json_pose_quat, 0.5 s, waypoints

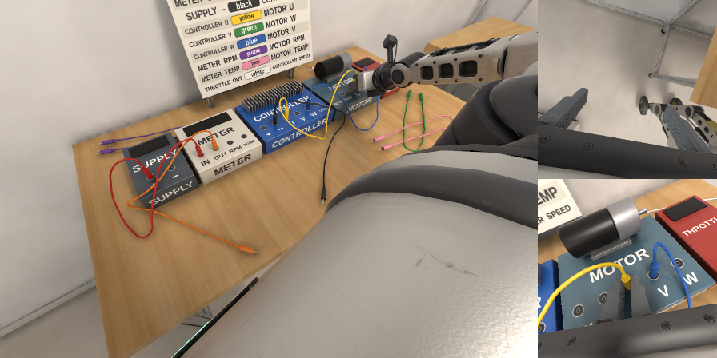R 390 -699 77, 71 -33 -63, -42 -91 0, 11. L 294 429 216, 20 -3 -98, -15 -99 0, 110. Base. Head -43 54. Camera 93 -49 477, 43 -39 -81, -68 -73 0
{"right": {"position": [0.390, -0.699, 0.077], "rotation": [0.093, 0.881, -0.194, 0.421], "gripper": 0.011}, "left": {"position": [0.294, 0.429, 0.216], "rotation": [0.009, 0.992, -0.073, 0.099], "gripper": 0.110}, "base": [0.000, 0.000, 0.000], "head": [-0.745, 0.949]}

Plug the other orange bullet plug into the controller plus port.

{"right": {"position": [0.381, -0.695, 0.086], "rotation": [0.092, 0.885, -0.194, 0.412], "gripper": 0.025}}
